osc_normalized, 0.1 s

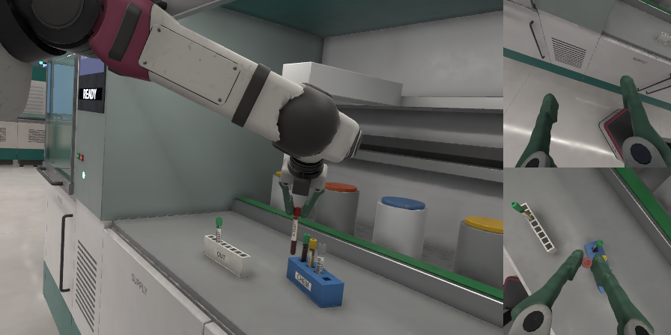R 457 -486 182, 57 5 -82, -2 -100 -7, 15. L 453 453 193, 58 -52 -63, -32 -86 41, 100. Camera -368 -489 360, 98 13 -12, 14 -99 9

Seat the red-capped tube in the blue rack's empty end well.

[-0.061, -0.114, -0.022, 0.003, -0.003, -0.059, 0.81, -0.002, 0.002, 0.000, 0.000, 0.000, 0.000, -1.00]
